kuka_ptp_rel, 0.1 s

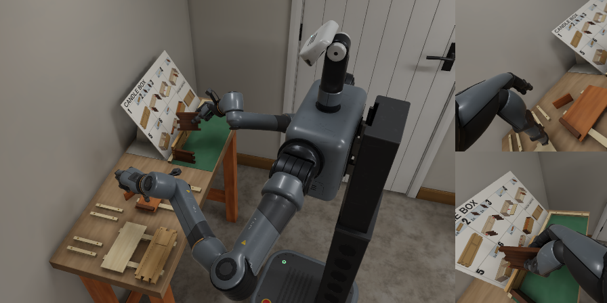R joints 12 23 -34 120 -12 -85 131, 584 -127 159, 63 48 -60, 40 -87 -28, 5, tips 16 35 123, 24 57 125, 6 58 124, -13 42 57. L joints 3 75 -19 125 30 -38 50, 577 284 179, 33 -11 -94, -92 16 -35, 96, tips 16 9 123, 29 -102 125, 6 -104 125, -13 -40 67. Torso joints 721. Base. Camera -102 900 1162, 33 -64 -70, -90 -44 -3

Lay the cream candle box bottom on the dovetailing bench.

R: PTP_REL {A1 -1.58, A2 1.01, A3 -0.73, A4 -0.60, A5 -3.52, A6 -0.30, A7 1.60}
R: GRIP(0.0)
L: PTP_REL {A1 0.05, A2 1.08, A3 0.04, A4 -1.28, A5 2.05, A6 -1.81, A7 0.51}
L: GRIP(96.0)
